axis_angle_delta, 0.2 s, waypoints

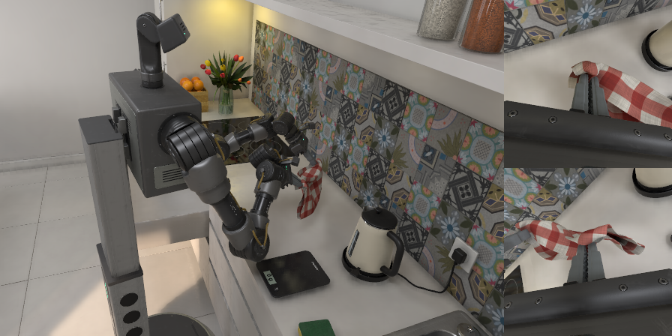R 530 -143 590, 76 -7 -64, -40 -83 -38, 3. L 688 -29 588, 52 -41 -74, -65 -76 -4, 3. Base. Camera -237 -1069 1323, 45 74 -50, 87 -49 6

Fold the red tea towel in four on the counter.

right position: 0.0 0.0 0.0; rotation: 0.64 -0.23 0.73 0.2; gripper: 0.0
left position: 0.0 0.0 0.0; rotation: 0.21 -0.20 -0.96 0.1; gripper: 0.0
base: 0.0 0.0 0.0
